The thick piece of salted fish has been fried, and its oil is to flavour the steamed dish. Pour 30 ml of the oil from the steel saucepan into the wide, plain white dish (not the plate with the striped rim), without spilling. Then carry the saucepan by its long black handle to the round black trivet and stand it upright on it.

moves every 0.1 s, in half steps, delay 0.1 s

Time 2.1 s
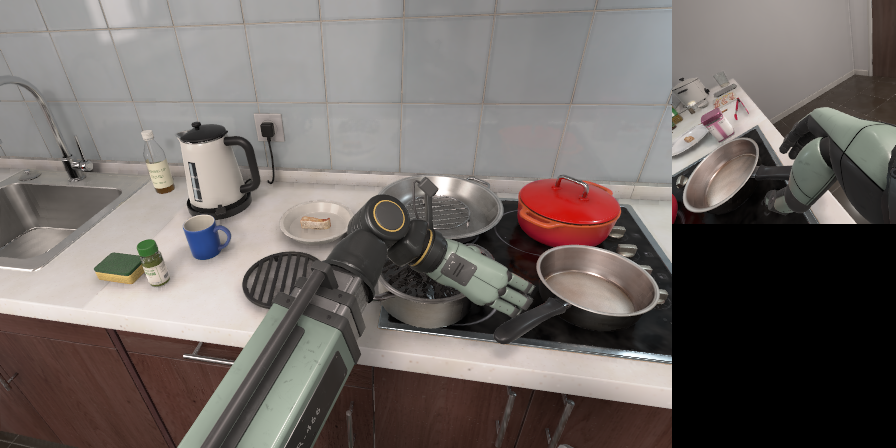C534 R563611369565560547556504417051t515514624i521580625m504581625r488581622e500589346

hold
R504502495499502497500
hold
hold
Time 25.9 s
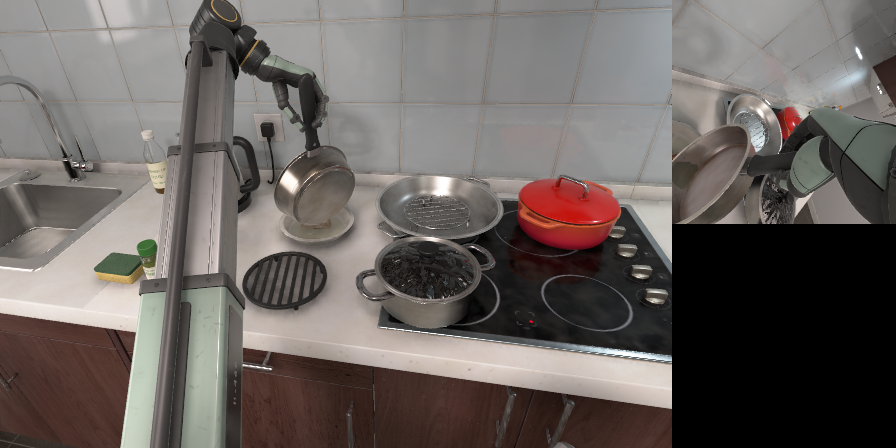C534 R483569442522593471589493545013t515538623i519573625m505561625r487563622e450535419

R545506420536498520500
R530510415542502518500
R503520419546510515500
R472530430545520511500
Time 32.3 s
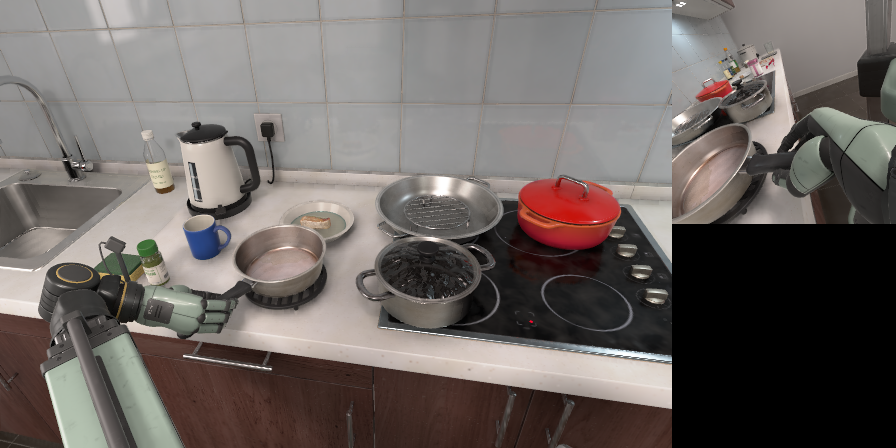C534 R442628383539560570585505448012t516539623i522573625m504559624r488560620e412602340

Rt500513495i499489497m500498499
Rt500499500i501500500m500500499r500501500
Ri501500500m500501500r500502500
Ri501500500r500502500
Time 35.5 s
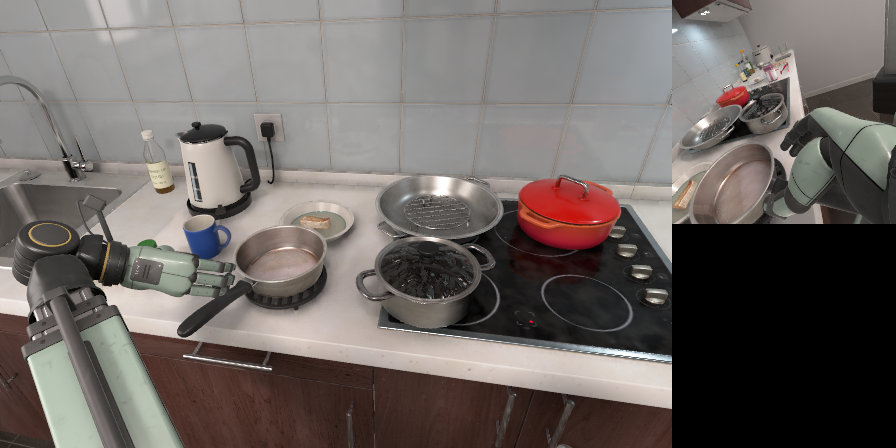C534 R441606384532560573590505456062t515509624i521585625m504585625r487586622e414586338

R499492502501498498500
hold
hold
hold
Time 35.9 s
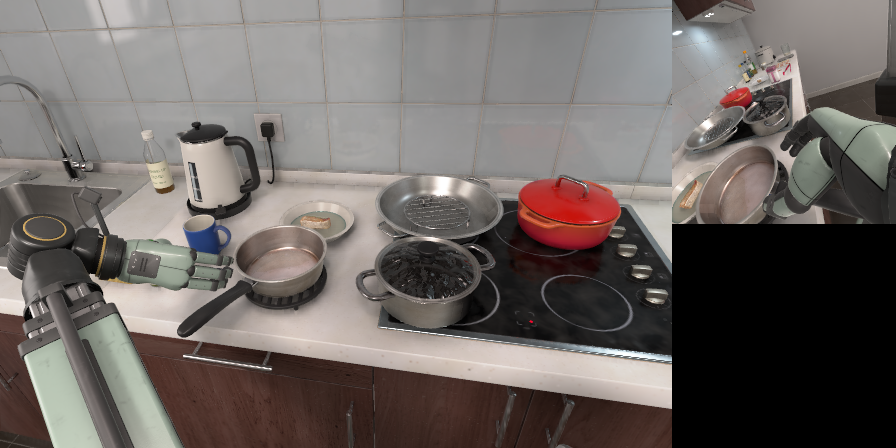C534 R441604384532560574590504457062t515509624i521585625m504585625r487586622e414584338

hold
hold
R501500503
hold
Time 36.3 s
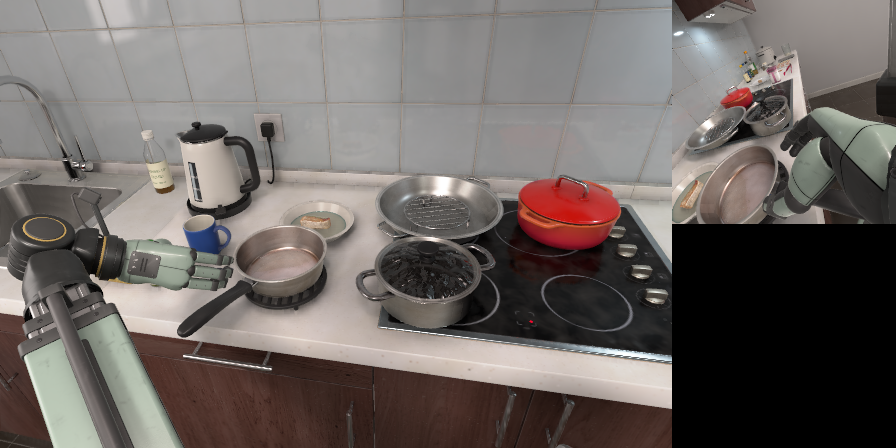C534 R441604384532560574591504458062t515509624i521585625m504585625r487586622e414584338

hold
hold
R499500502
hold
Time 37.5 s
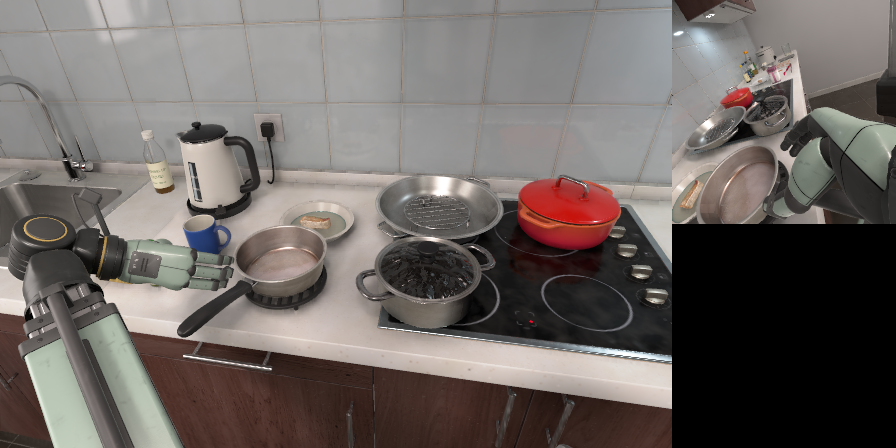C534 R441604384532560574591504458062t515509624i521585625m504585625r487586622e414584338

hold
hold
hold
hold
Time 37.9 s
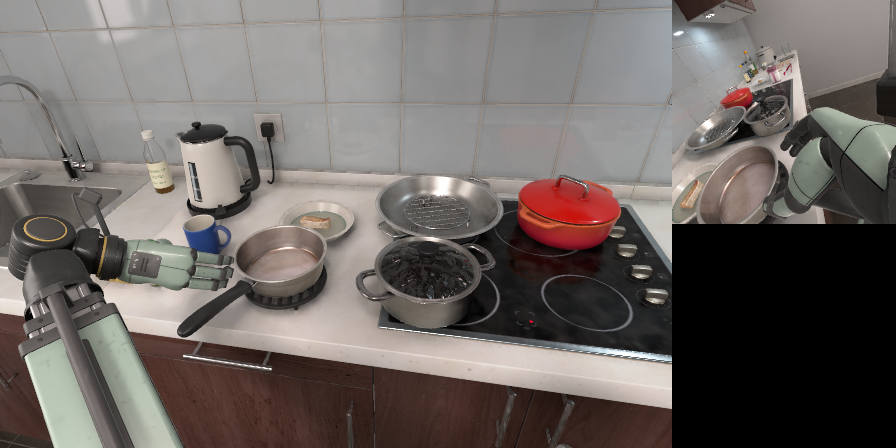C534 R441604384532560574591504458062t515509624i521585625m504585625r487586622e414584338

hold
hold
hold
hold
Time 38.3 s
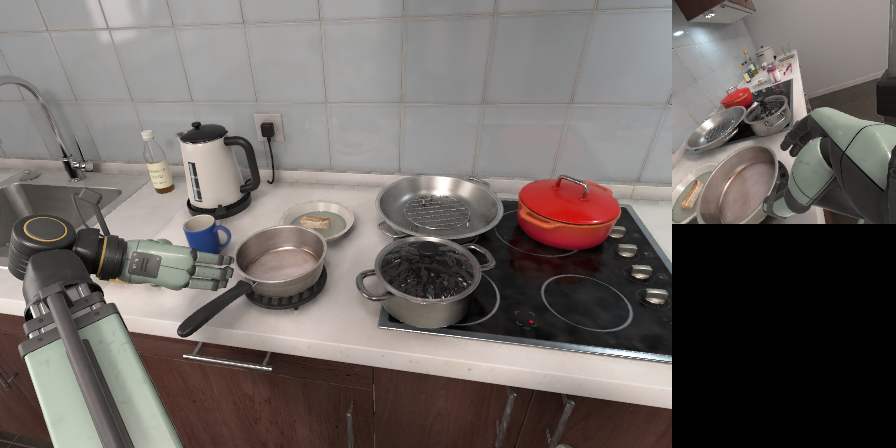C534 R441604384532560574591504458062t515509624i521585625m504585625r487586622e414584338

hold
hold
hold
hold
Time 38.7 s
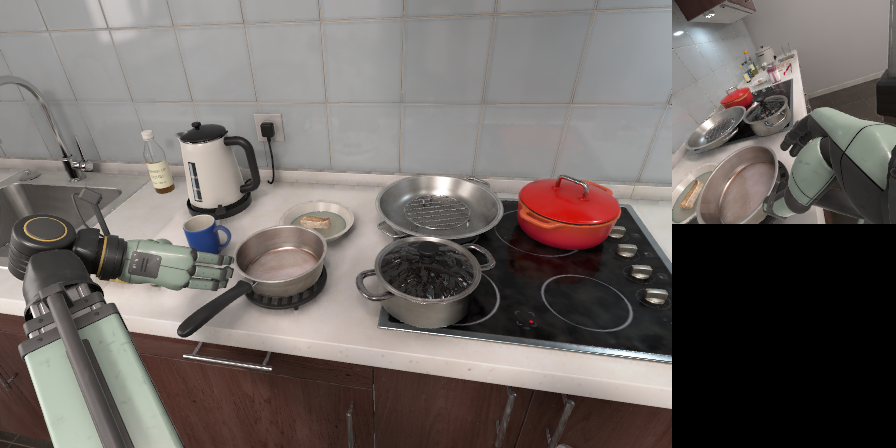C534 R441604384532560574591504458062t515509624i521585625m504585625r487586622e414584338

hold
hold
hold
hold
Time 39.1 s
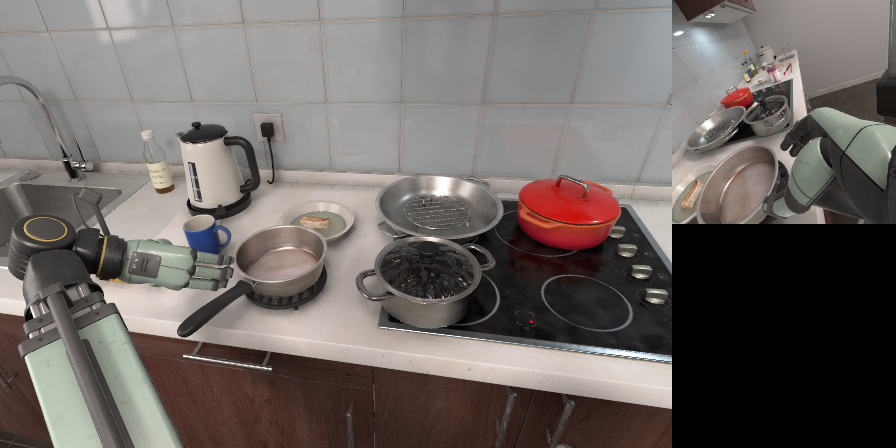C534 R441604384532560574591504458062t515509624i521585625m504585625r487586622e414584338

done
